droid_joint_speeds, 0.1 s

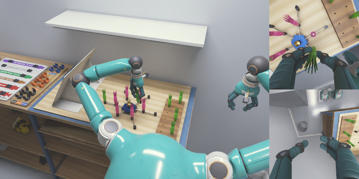R joints 166 92 -85 110 128 -114 -30, 359 -272 329, 16 1 -99, 0 100 1, 31, tips 0 -25 145, 12 24 147, -12 23 147. L joints 123 86 -63 117 -67 101 -56, 435 236 177, 8 -3 -100, -49 -87 -1, 9, tips 0 13 144, 12 -14 146, -12 -13 146. Torso joints 372. Base. Camera -486 -124 975, 74 30 -60, 38 -92 0

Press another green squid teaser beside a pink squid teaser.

[0.01, 0.00, 0.01, 0.01, 0.01, -0.01, 0.01, 0.75, 0.000, 0.000, 0.000, 0.000, 0.000, 0.000, 0.000, 0.000, 0.000, -0.26, 0.96, 0.21, 0.54, 0.19, -0.19, -0.54, 1.00, 0.000, 0.000, 0.000, 0.000, 0.000, 0.000, 0.000, 0.000, 0.000, -0.001, 0.000, 0.000, 0.00]
